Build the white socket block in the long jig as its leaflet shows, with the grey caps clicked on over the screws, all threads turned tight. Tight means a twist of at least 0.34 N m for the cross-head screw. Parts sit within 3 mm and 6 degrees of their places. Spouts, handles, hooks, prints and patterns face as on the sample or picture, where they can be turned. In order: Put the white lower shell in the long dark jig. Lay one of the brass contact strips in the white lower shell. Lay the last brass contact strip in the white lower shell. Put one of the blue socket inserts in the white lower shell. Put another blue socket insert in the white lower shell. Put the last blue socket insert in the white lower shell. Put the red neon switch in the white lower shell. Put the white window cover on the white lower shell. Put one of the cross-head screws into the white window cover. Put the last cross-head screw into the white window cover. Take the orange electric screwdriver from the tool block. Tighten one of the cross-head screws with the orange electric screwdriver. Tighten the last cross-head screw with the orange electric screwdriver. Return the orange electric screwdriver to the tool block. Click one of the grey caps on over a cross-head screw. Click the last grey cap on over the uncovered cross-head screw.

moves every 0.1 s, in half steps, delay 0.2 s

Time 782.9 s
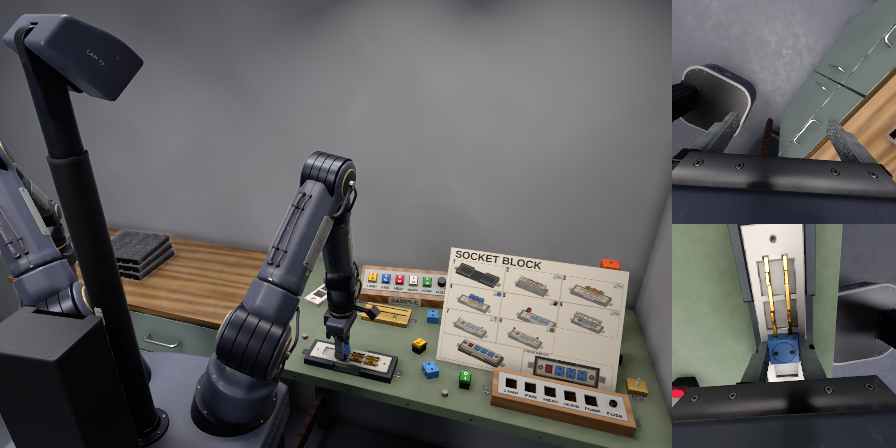C525 R501714500500600500464500407035e496581474 L314679529500600500483500599110e330567474

R501502498500498500517
hold
hold
hold
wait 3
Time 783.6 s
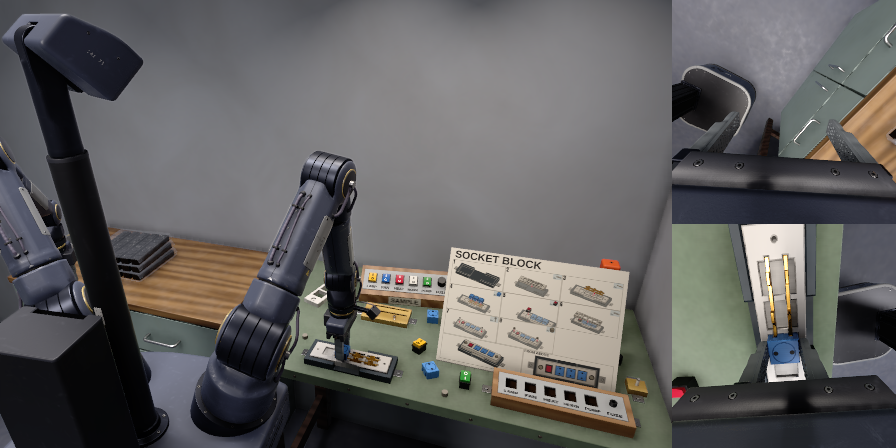C525 R501714500500600500465500406051e497582474 L314679529500600500483500599110e330567474

hold
R501492498
R501480498
R513466505499500497500e503482477
R536456519498498495500
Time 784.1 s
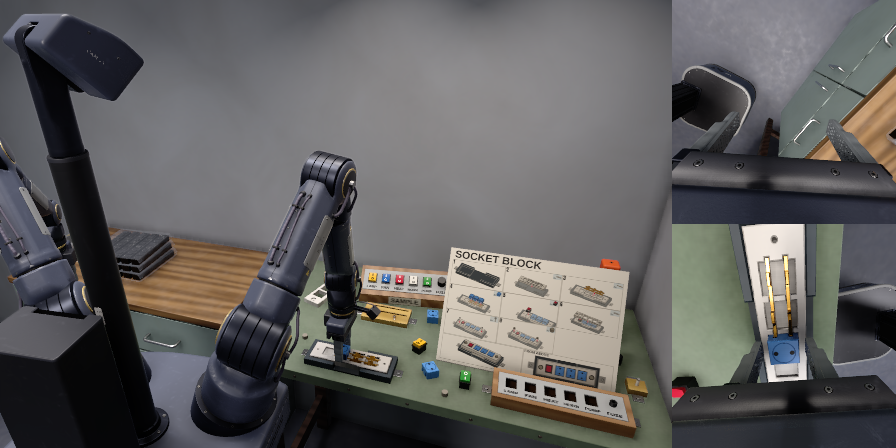C525 R502713500500600500465500406052e496580473 L314679529500600500483500599110e330567474

R563460536499496491500
R584478549498494488500
R596494556496494488500
R601500560496494488500
